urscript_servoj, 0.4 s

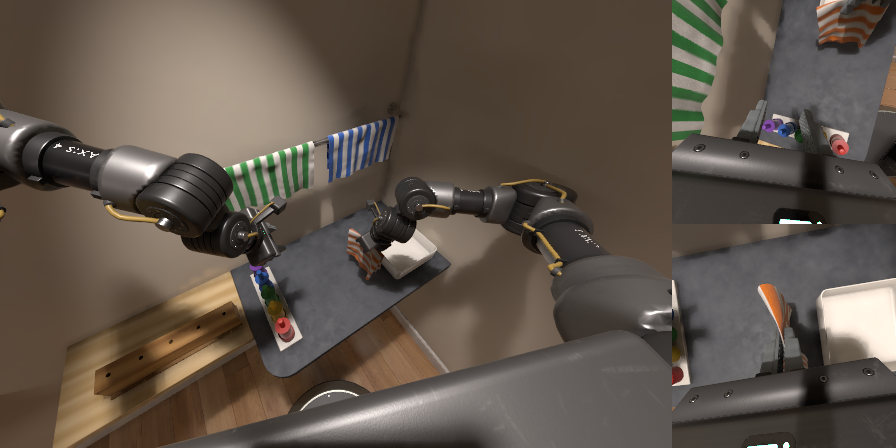R joints 68 39 -85 112 -67 -40 127, 536 -195 181, 44 15 -89, 41 -91 5, 4. L joints 106 16 -107 132 -68 -32 129, 483 63 335, 51 -26 -82, -84 -32 -43, 45. Torso joints 879. Base. Head -11 49. Camera 127 -16 772, 65 -13 -75, -20 -98 0
servoj([1.1954, 0.6764, -1.4854, 1.9631, -1.1757, -0.6950, 2.2222]) # right
rq_move(245) # right
servoj([1.8526, 0.2819, -1.8711, 2.3042, -1.1918, -0.5572, 2.2450]) # left
rq_move(151) # left
set_torso([0.879])
set_base([0.000, 0.000, 0.0000])
set_head([-0.1993, 0.8512])

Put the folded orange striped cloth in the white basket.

servoj([1.1806, 0.7094, -1.4801, 1.9452, -1.1382, -0.6927, 2.1540]) # right
servoj([1.8531, 0.2801, -1.8711, 2.3040, -1.1925, -0.5569, 2.2467]) # left
set_base([0.000, 0.000, 0.0004])
